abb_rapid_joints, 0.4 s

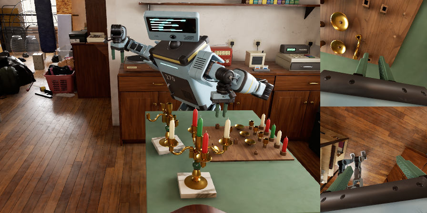R joints 158 83 -91 127 -63 115 -130, 320 -388 234, 0 0 -100, 0 -100 0, 110. L joints -28 67 80 126 91 -112 -108, 271 528 111, 1 1 -100, 84 -54 1, 26. Torso joints 366. Base. Camera 1362 1376 702, -58 -72 -38, -78 63 1
T_ROB_R: MoveAbsJ [157.8,83.5,-91.2,127.3,-62.7,115.4,-129.9], vmax, fine, tool0;
T_ROB_R: g_MoveTo 110.0;
T_ROB_L: MoveAbsJ [-28.2,67.2,80.1,126.4,91.3,-112.3,-108.2], vmax, fine, tool0;
T_ROB_L: g_MoveTo 26.2;
Set_torso [366.3];
Set_base [0.0,0.0,0.0];

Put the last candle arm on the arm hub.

T_ROB_R: MoveAbsJ [157.6,83.4,-91.4,127.3,-62.9,115.1,-129.9], vmax, fine, tool0;
T_ROB_L: MoveAbsJ [-43.3,54.1,88.4,134.0,91.2,-105.2,-116.7], vmax, fine, tool0;
Set_torso [367.4];
Set_base [-0.1,0.0,0.0];
